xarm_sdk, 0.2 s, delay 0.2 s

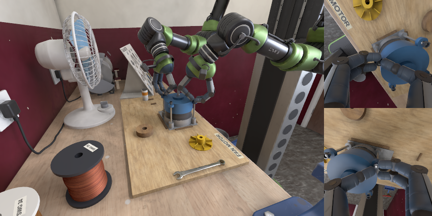R 543 37 108, -1 4 -100, 28 -96 -4, 3, tips 0 -13 129, 12 8 131, -12 6 130. L 466 138 107, 7 -5 -100, 84 -53 9, 2, tips 0 13 129, 12 -3 130, -12 -9 131. Base. Camera 721 562 322, -27 -86 -44, -95 32 -3
right.set_servo_cartesian([543.4, 36.8, 107.8, -177.6, -0.4, 16.2])
right.set_gripper_position(18)
right.move_thumb(0.0, -12.8, 128.6)
right.move_index(11.5, 8.5, 131.1)
right.move_middle(-11.5, 5.6, 129.7)
left.set_servo_cartesian([465.7, 137.7, 107.2, 175.0, 0.2, 57.6])
left.set_gripper_position(14)
left.move_thumb(0.0, 13.4, 128.8)
left.move_index(11.5, -3.0, 130.0)
left.move_middle(-11.5, -8.7, 130.7)
base.move(0.0, 0.0, 0.0)

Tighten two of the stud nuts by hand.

right.set_servo_cartesian([543.5, 39.0, 108.5, -177.3, -0.1, -0.5])
right.set_gripper_position(0)
right.move_thumb(0.0, -9.2, 127.3)
right.move_index(11.5, 4.6, 129.2)
right.move_middle(-11.5, 3.7, 128.9)
left.set_servo_cartesian([468.0, 136.3, 107.2, 174.4, -0.1, 40.6])
left.set_gripper_position(3)
left.move_thumb(0.0, 10.7, 127.3)
left.move_index(11.5, -0.3, 129.3)
left.move_middle(-11.5, -6.1, 128.8)
